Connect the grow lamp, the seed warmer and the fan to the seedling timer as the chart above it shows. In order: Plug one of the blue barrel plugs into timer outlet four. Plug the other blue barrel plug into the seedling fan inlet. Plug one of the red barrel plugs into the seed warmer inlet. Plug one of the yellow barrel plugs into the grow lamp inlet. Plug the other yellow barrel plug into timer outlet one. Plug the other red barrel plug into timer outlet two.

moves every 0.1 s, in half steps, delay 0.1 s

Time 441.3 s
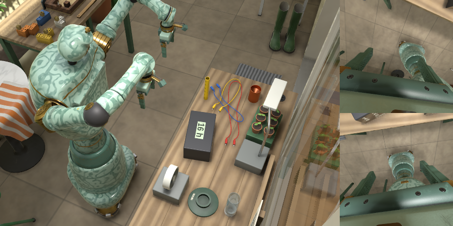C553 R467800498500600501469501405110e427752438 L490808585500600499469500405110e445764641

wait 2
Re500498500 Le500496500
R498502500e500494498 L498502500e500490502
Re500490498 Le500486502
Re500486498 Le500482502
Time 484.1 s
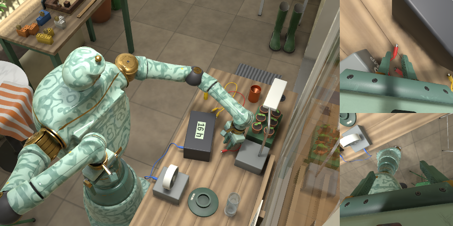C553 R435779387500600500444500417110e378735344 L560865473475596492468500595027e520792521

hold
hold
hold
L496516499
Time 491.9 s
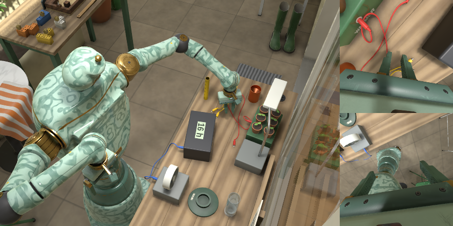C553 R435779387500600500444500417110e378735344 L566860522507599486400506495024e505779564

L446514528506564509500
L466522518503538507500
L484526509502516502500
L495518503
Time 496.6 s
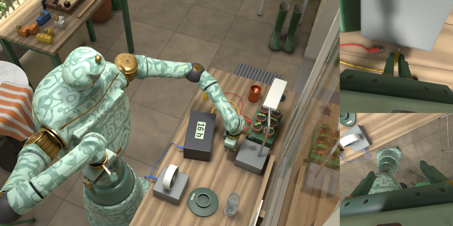C553 R435779387500600500444500417110e378735344 L567868469507600497456500410011e521788524

L510498502498500498500
L508498500
L507498497
L507498495
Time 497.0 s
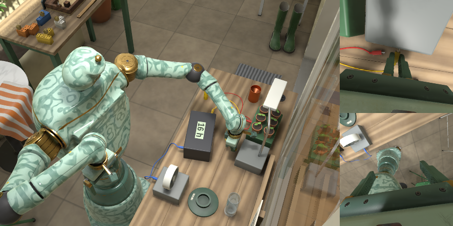C553 R435779387500600500444500417110e378735344 L569868470508600496456500410011e521788524

L509500496
L513498494
L518498493
L520498492
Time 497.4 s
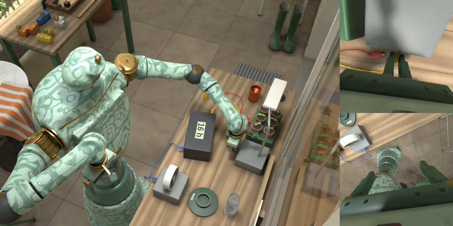C553 R435779387500600500444500417110e378735344 L571868469507600496455500411011e521789520

L522498492
L518500493
L513500496
L506498499
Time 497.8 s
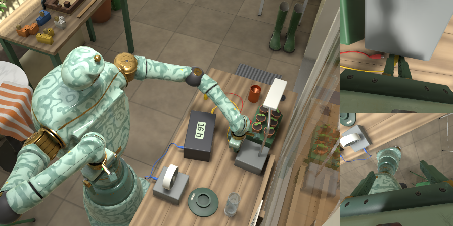C553 R435779387501600500444500417110e378735344 L572868468506600497455500411011e521790518

L499498504
L497498504
hold
hold
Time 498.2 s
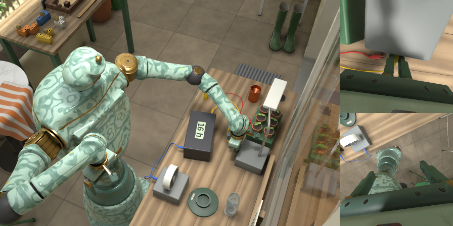C553 R435780387500600500444500417110e378735344 L572868468508600496455500410011e521789521

hold
L500498500500500500510
L500496500
L498486502
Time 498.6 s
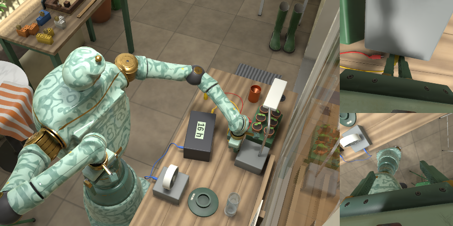C553 R435779387500600500444500417110e378735344 L572868468508600496456500410013e521789520

L495474503500502500506
L495464507500504500500
L497462518500510500500
L495470548499532504500
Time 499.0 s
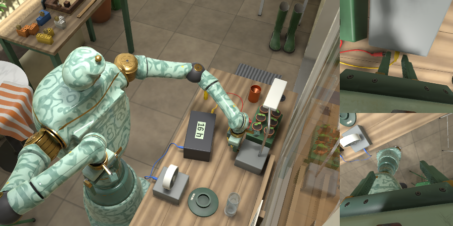C553 R435780387500600500444500417110e378735344 L571863469508600496454500411027e521787523

L495480580501556506500
L491488602501570506500e483486578
L486492613501578506500e478486581
L479496618503582507500e473490578
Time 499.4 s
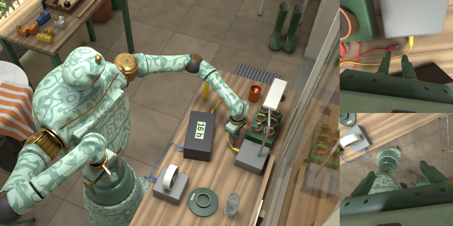C553 R435779387500600500444500417110e378735344 L570859484504600494426499433027e519784537

L476502617503582507500e470492572
L468502614503582507500
L458504612505580507500
L444504603505576507500
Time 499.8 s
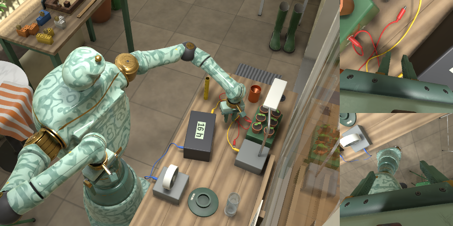C553 R435780387500600500444500417110e378735344 L565859509496600495401496488027e512781553

L433508593505572505500
L434512577506560503500
L446516557504546503500
L469524533504528503500
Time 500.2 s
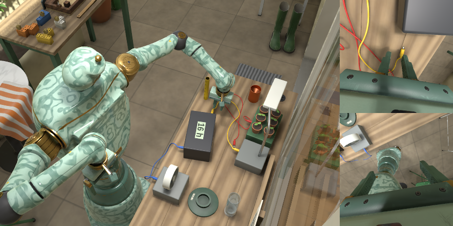C553 R435779387500600500444500417110e378735344 L552860529493600502408493538027e502777567

L487528514502512502500
L495520503
hold
hold
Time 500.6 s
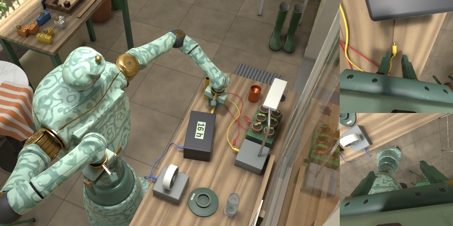C553 R435780387500600500444500417110e378735344 L548865533492600504414491550027e500777569

hold
hold
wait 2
L500500498
hold
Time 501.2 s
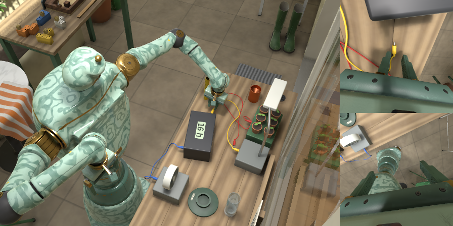C553 R435779387500600500444500417110e378735344 L548865533492600504414491550027e500777569

hold
L500498500
hold
L502508500500492500500
L502524500500478500500
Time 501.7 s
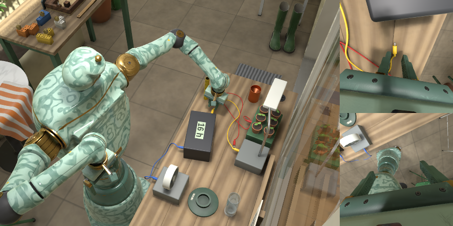C553 R435779387500600500444500417110e378735344 L548866533492600504414491549027e501777569

L502536500500472500500
L502538502500474498500
L500536502500482498500
L498528502
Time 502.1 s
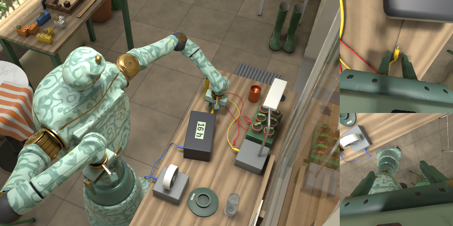C553 R435779387500600500444500417110e378735344 L549873533492600503406491533027e502780567

L498518502500498500500
hold
L500502500
hold
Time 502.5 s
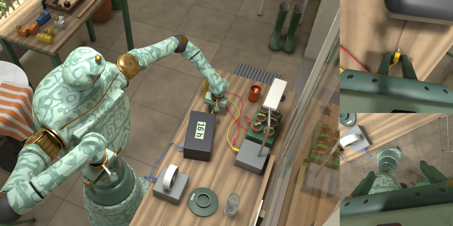C553 R435779387500600500444500417110e378735344 L549877533492600502405491531027e503782565

L500500500500500500473
hold
L498498500
hold
hold
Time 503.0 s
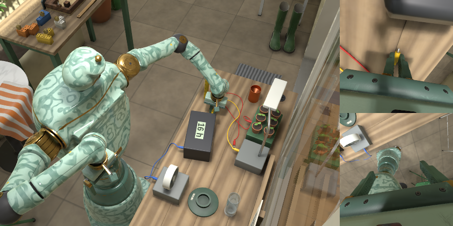C553 R435779387500600500444500417110e378735344 L549877533492600502405491531011e503782565

hold
L500480500
L498456498500504498500
L494428489499516496500
L485412481497520493500
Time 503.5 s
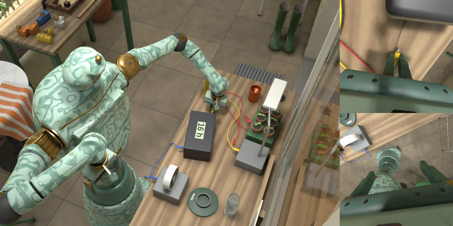C553 R435779387500600500444500417110e378735344 L549872533492600503405492532011e502780567

L464414485498494491500
L444430493500462492500
L433446501500440492500
L428460505499430494500
